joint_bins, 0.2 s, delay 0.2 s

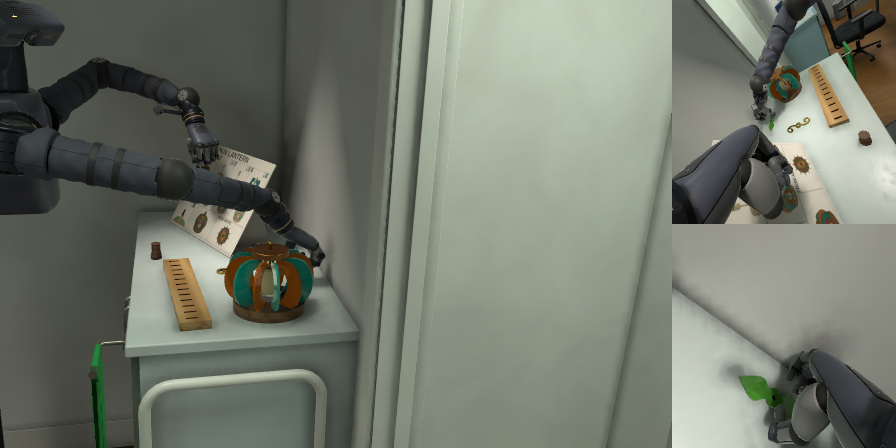R joints 80 14 -105 52 59 -47 60, 736 -113 973, 0 0 -100, 100 -6 0, 23, tips 16 21 106, 17 73 108, 6 44 75, -10 40 66, -21 39 60. L joints 127 58 -130 105 -49 49 137, 500 221 1181, 0 0 -100, -34 94 0, 0, tips 21 -44 80, 17 -48 125, 6 -43 74, -10 -40 66, -22 -39 59. Torso joints 830. Base. Camera 306 -1689 1592, 30 91 -28, 95 -30 5

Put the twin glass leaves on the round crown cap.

124 127 128 125 127 133 125 61 128 128 128 128 128 128 128 128 128 128 128 128 128 128 128 128 128 128 128 128 128 128 0 128 128 128 128 128 128 128 128 128 128 128 128 128 128 128 128 128 128 128
